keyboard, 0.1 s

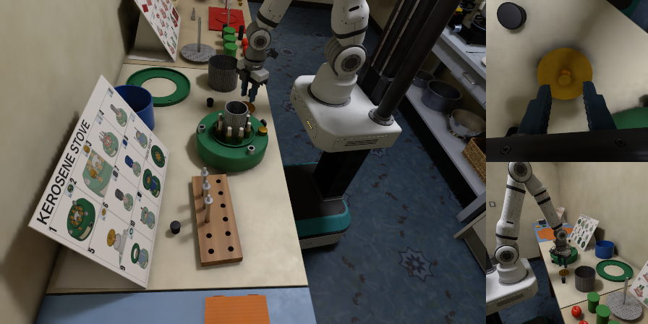R 103 657 927, 0 100 0, 68 0 -73, 32. Base. Camera 722, 9 73 67, 99 -13 0

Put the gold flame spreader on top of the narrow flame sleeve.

> f5 w1
